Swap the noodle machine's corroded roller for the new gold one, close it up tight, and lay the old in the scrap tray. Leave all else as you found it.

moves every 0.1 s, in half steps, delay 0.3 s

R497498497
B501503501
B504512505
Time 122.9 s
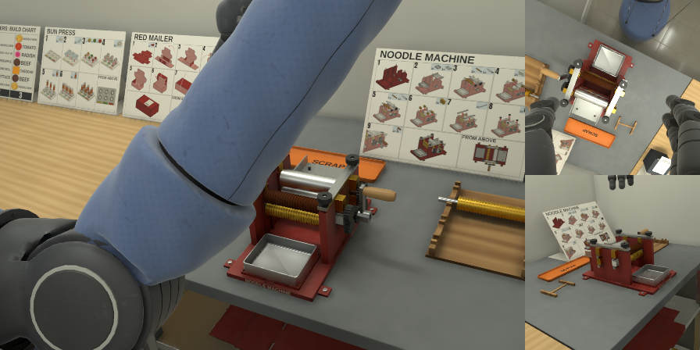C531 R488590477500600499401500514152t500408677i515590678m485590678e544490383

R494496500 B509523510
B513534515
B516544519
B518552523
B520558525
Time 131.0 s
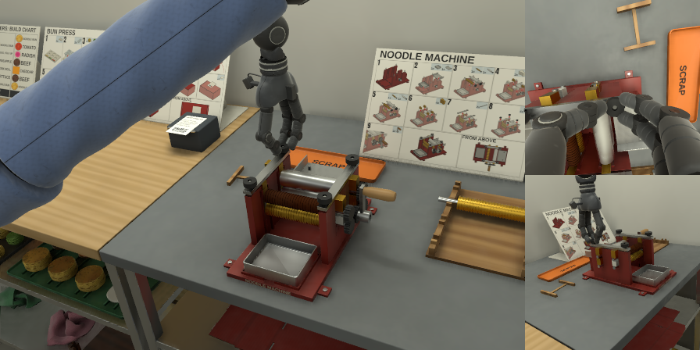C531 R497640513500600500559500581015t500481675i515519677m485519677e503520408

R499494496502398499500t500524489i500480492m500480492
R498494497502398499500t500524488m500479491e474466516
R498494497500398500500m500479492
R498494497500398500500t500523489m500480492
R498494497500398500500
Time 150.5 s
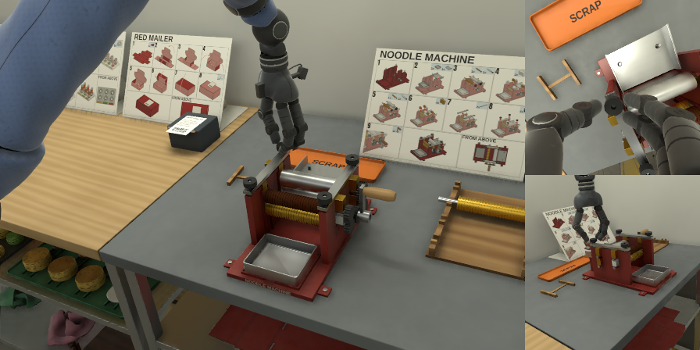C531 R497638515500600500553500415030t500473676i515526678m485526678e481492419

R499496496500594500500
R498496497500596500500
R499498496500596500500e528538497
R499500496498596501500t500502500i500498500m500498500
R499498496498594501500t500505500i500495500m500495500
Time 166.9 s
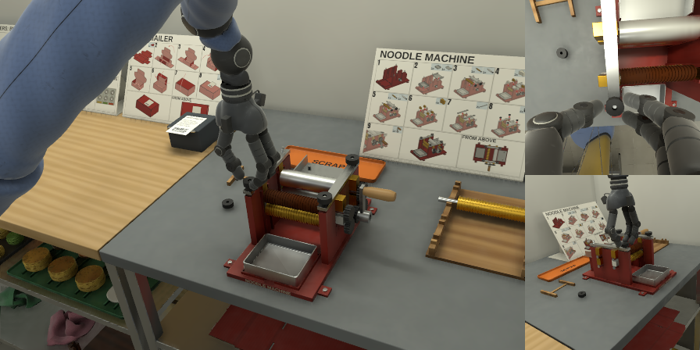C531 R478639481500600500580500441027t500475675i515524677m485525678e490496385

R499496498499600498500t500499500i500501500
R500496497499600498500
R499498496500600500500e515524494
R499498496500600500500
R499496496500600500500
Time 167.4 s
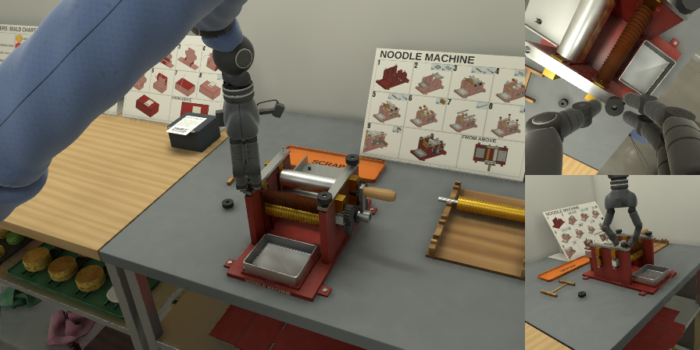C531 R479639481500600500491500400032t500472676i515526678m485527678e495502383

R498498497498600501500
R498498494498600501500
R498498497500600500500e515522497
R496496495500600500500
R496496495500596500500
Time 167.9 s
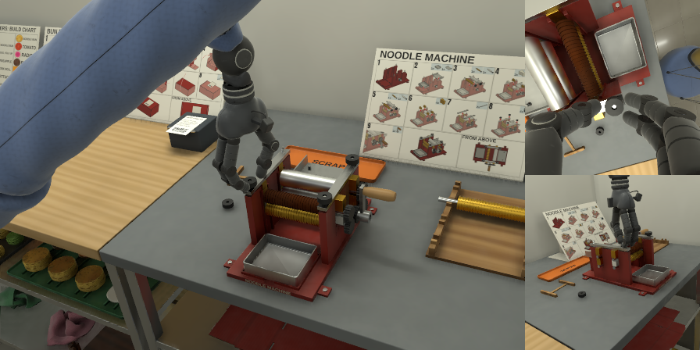C531 R479639480500600500415500447032t500472676i515527678m485527678e499508381

R496496495500592500500e501504502
R496498498498592501500
R496498498498594501500e506510501
R496498498500596500500
R496496495500596500500
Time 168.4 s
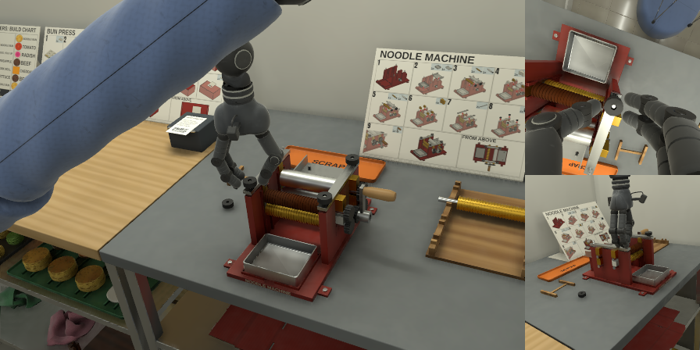C531 R479639480500600500406500533032t500472676i515527678m485527678e501512380

R495496496500596500500
R496498498500594500500
R494498499500594500500e511520502
R494498499500596500500
R494498499500596500500t500504500i500495500m500495500
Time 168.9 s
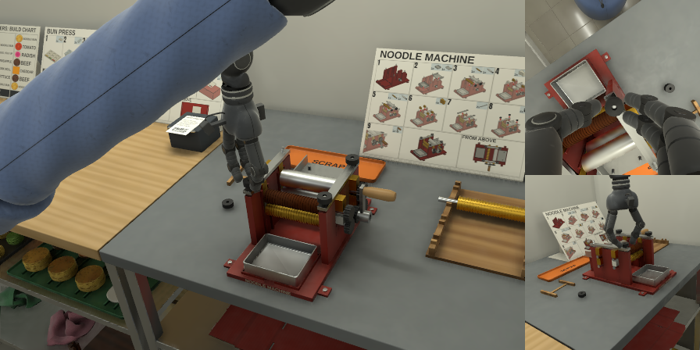C531 R478639479500600500457500590032t500472676i515527678m485527678e503516379

R497500500500596500500
R497500500500580500500t500504500i500495500
R496500498500544500500t500504500i500495500m500495500
R498500497500498500500t500501500i500499500m500499500
R498498497500448500500t500510497i500492498m500492498e494488499
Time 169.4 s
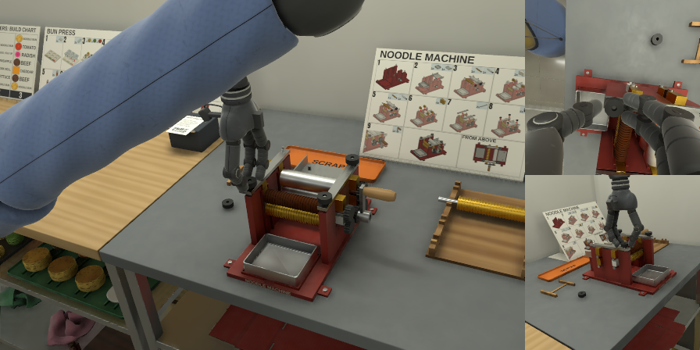C531 R478639480500600500550500586027t500474676i515524678m485524678e506521379

R498496497500416500500t500515494i500488496m500488496
R499496496500404500500t500516493i500487495m500487495
R500496497500402500500t500515493m500487495
R499494498500400500500t500516494i500487495m500486495
R499494498502402499500i500488496e490480503
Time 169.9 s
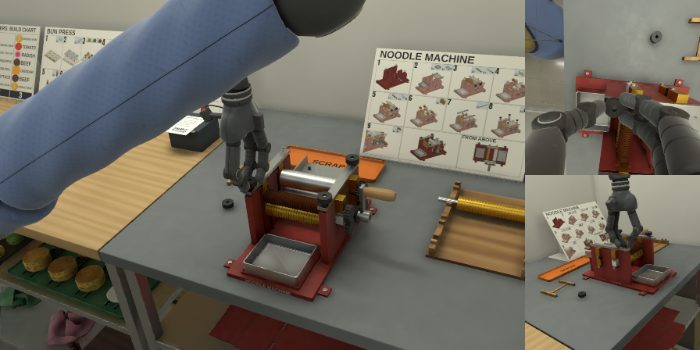C531 R478640479500600500537500593017t500479676i515519678m485520678e506520380

R499494498502402499500
R499494498500400500500t500515494i500489496m500488496
R500496500500400500500
R500496500500402500500t500513496i500491497m500489497e489482505
R499494498502402499500m500490497
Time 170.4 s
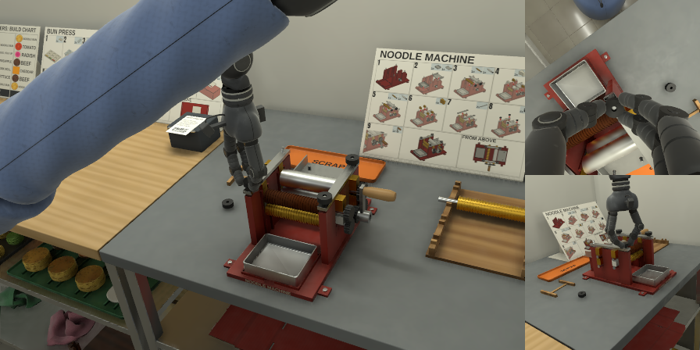C531 R479640479500600500450500587016t500480676i515518677m485519677e503515380

R497496500502402499500t500512496i500492497
R498496501500402500500t500511496m500491497
R498496501500402500500t500509496i500494498m500493497e487480509
R497496500502402499500t500508497i500495498m500494498
R497496500502402499500t500507498
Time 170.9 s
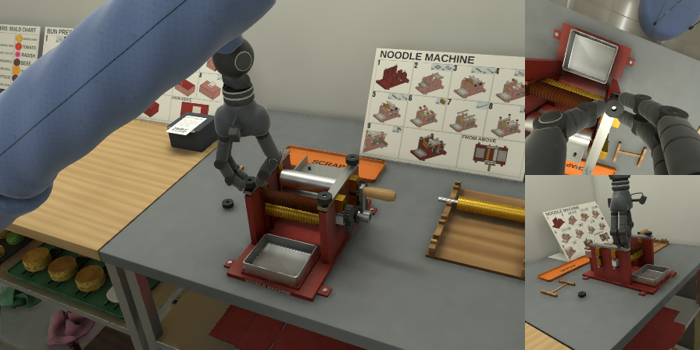C531 R479640480500600500403500523016t500479676i515518678m485519678e500510381

R497496500500402500500t500507497
R496496501500402500500t500508497m500493498
R496496501502402499500e487480509
R496496501502400499500t500509497i500494498
R494496499500400500500i500493498m500492497
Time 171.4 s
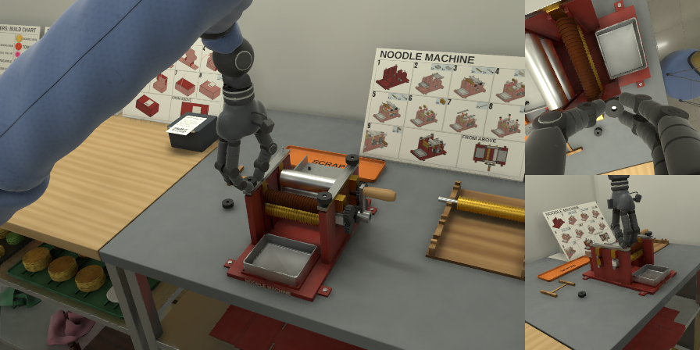C531 R479640480500600500428500430017t500479676i515518678m485519678e496504383

R496496498500402500500
R496496498502402499500e483480507
R496496498503402500500
R496494498500402500500
R496496498500402500500
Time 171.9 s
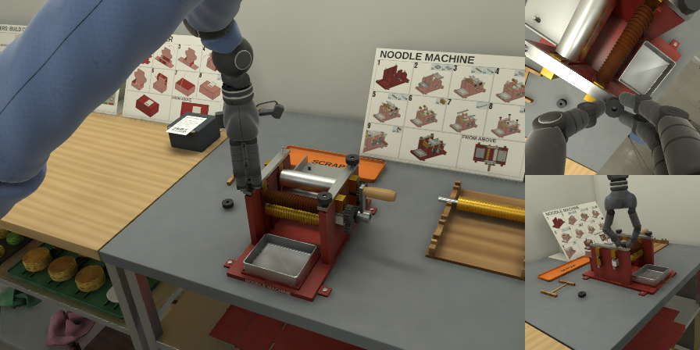C531 R478640481500600499511499401017t500479676i515518678m485519678e492498386

R495496496500402500500
R495494496503402500500e481480508
R495496496502402499500
R496496495500402500500
R498496497500404500500
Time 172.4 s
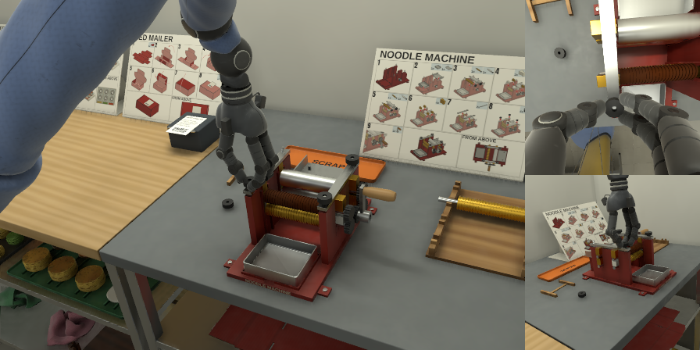C531 R478640481500600499580500440017t500480676i515519678m485520678e486492388

R498496497500434500500t500507498i500494498m500493498
R498496497500472500500
Rt500507497
R497496500t500506498i500495499
Rt500503499i500497499m500496499
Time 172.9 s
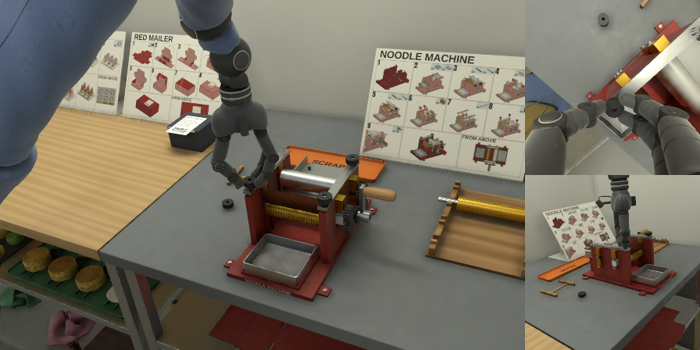C531 R478640480500600499597500526017t500480676i515519678m485520678e481486391

Rt500501500i500499500m500498500
R497494500t500499500i500501500m500501500
R497492500502514499500t500498500i500502500m500502500
R497492500502534499500t500497500i500503500m500503500
R499494498501562502500t500496500i500504500m500504500
R499494498501586502500t500495500i500506500m500505499
R500496500500598500500e521524495
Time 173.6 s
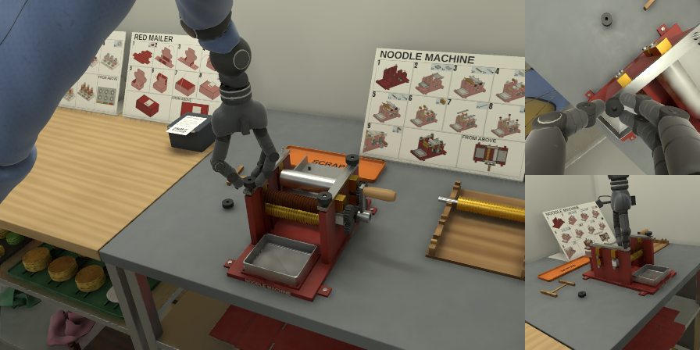C531 R477639480500600500597500524021t500478677i515520678m485522679e481486391

R498498501498600501500m500502500
R500498500498600501500t500499500
R500496500500600500500
R500496497500600500500
R499498496500600500500e519524496
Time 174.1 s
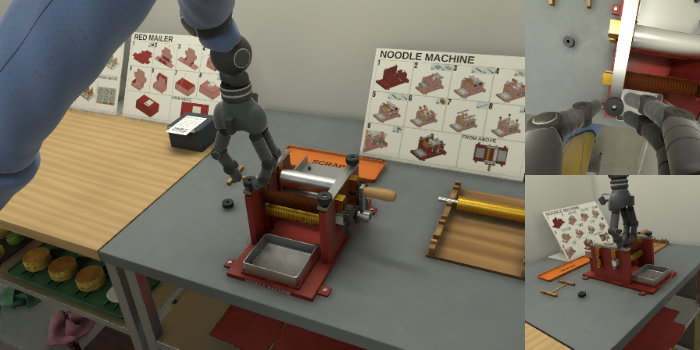C531 R478639481500600500587500451032t500472677i515526678m485527678e486491388

R499498498500600500500
R499498498497600500500
R500496497498600501500
R499498496500600500500
R499496496500600500500e516524496
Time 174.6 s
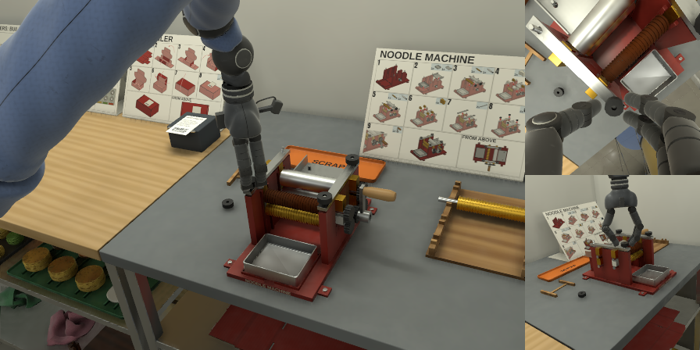C531 R478639481500600501514501401032t500472677i515527678m485527678e491497385

R498496497500600500500
R498496497500600500500
R499498496498600501500
R499498496498600501500
R496498495497600500500e514522499
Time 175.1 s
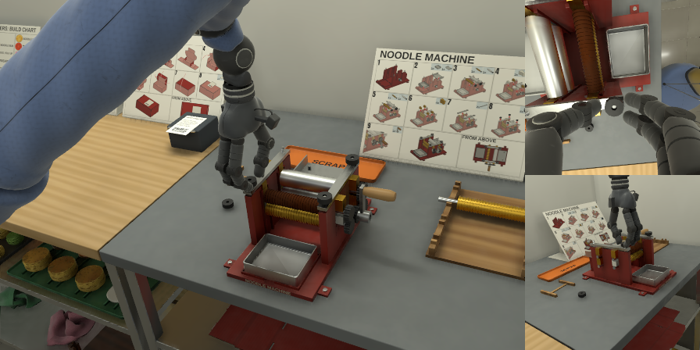C531 R479639480500600500436500423032t500472677i515527678m485527678e496503382

R496496495499600498500
R496496495500600500500
R495498496500598500500e515522497
R496498495498596501500
R496496498500594500500
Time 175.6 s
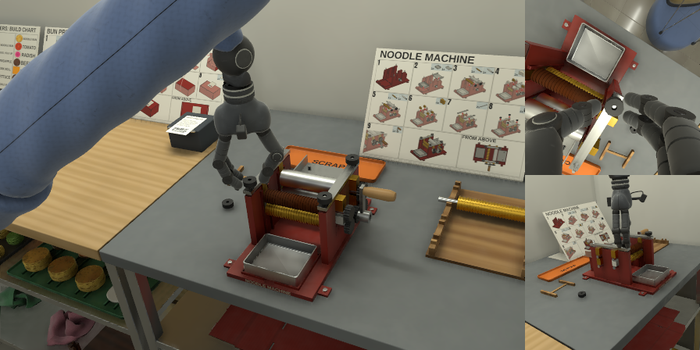C531 R479639480500600500400500505032t500472677i515527678m485527678e499509381

R494496499500594500500
R496498498500596500500
R496498498500596500500e512520499
R496498498500594500500
R494498499500594500500
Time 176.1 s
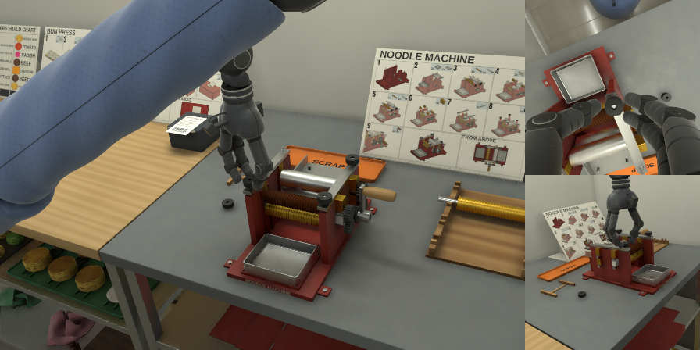C531 R478639479500600500449500586032t500472677i515527678m485527678e503515379

R494500499500596500500t500505500i500494500m500494500
R496500498498596501500
R497500500498580501500t500505500m500494500e510516500
R497498500500544500500t500502499i500498499m500498499
R496498498502500499500t500510497i500492498m500492498
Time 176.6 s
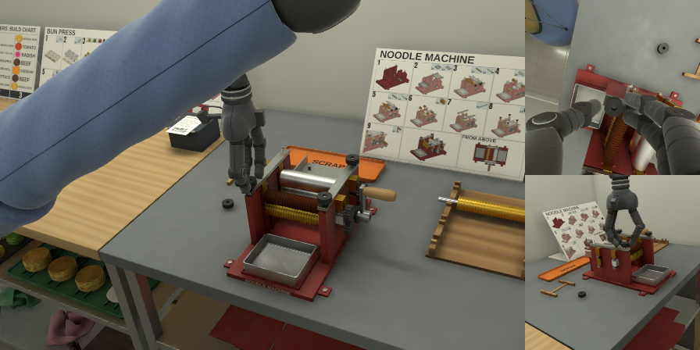C531 R478639479500600500534500594031t500473677i515526678m485526678e506521379

R498498497502450499500t500517493i500487495m500487495
R499496496500416500500t500522490i500482493m500482493
R500496497500402500500t500520492i500485495m500484494
R499496498500400500500t500518493i500487495m500485495e490480503
R499494498500400500500t500517493i500488496m500486495
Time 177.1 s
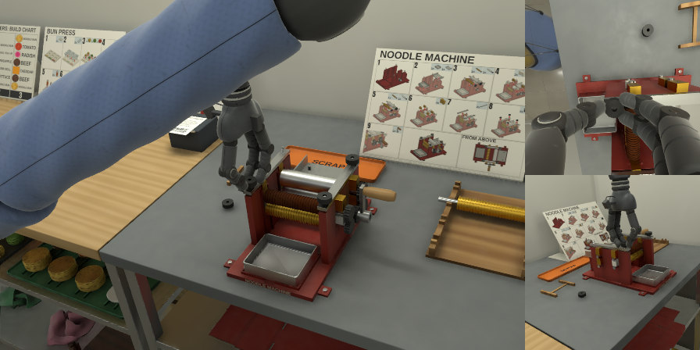C531 R478640479500600500553500585017t500479676i515519677m485520678e506522379

R499496498502402499500t500516494i500489496m500487496
R499496498502402499500t500515494i500490496
R499496498500402500500t500514495i500491497m500489496
R500496500500400500500t500513495e489480505
R500496500502400499500t500512495i500492497m500490496
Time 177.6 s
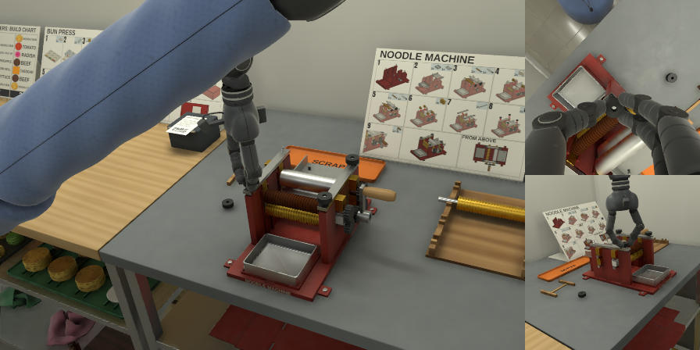C531 R478640479500600500466500594016t500480676i515518677m485519677e504516380

R499496498502402499500t500512496
R500496500500402500500m500491497
R498496501500402500500
R498496501502402499500e486480508
R497496500502402499500t500511496i500492498
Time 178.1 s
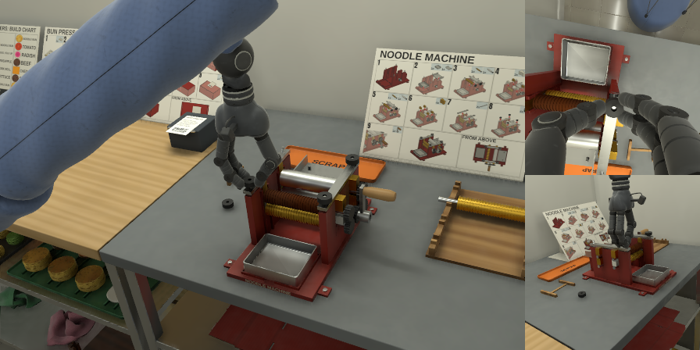C531 R479640480500600500405500531016t500479676i515518677m485519677e500511381

R496496501502402499500
R496496501500402500500t500510496i500493498m500492497
R496496501500400500500
R496496501502400499500t500508497i500494498m500493498e487480509
R494496499502402499500
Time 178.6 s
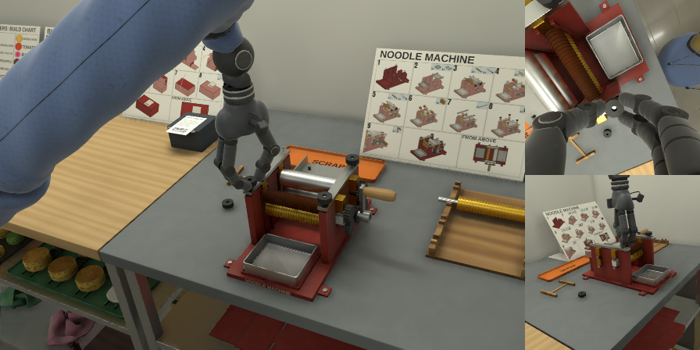C531 R479639480500600500417500445016t500480676i515518678m485519678e497505383

R494496499500402500500
R496496498500402500500i500494498
R496496498503402500500e485482506
R496496498503402500500
R496496498500402500500
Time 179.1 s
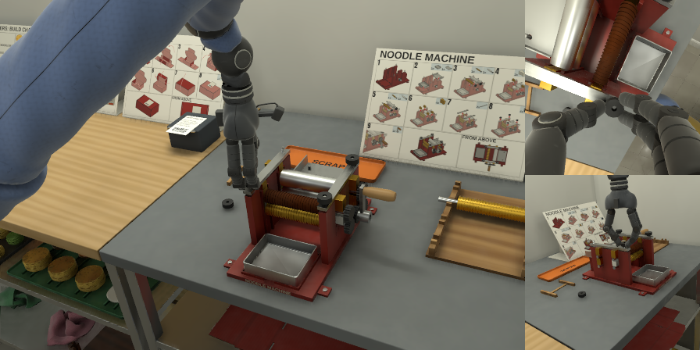C531 R479639481500600499493499400017t500479676i515518678m485519678e492499386

R495496496500402500500
R495496496502402499500
R495496496502402499500
R496496495500400500500e482482513
R498496497500402500500
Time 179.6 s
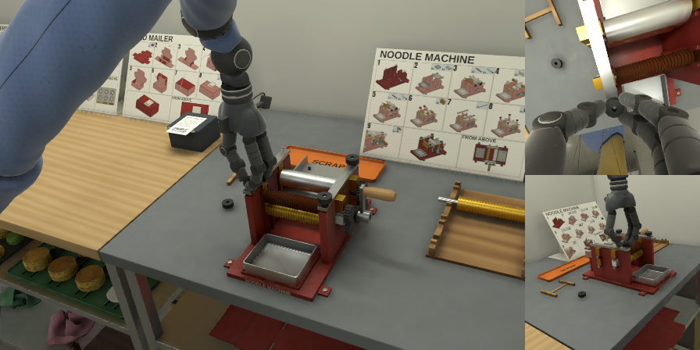C531 R478639481500600499568500426017t500479676i515518678m485520678e487493388

R498496497500404500500
R498496497501434502500
R498496497501472502500
hold
hold
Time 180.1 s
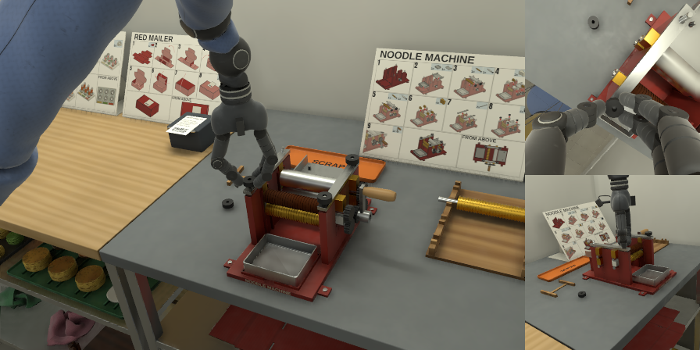C531 R478639480500600499599500516017t500479676i515518678m485520678e482487390

Rt500507498i500495498m500494498
R497494500500504500500t500503499i500498499m500497499
R497492500500520500500t500499500i500501500m500501500
R497492500500540500500t500498500i500502500m500502500
R497492500500564500500t500497500i500503500m500503500e512514496
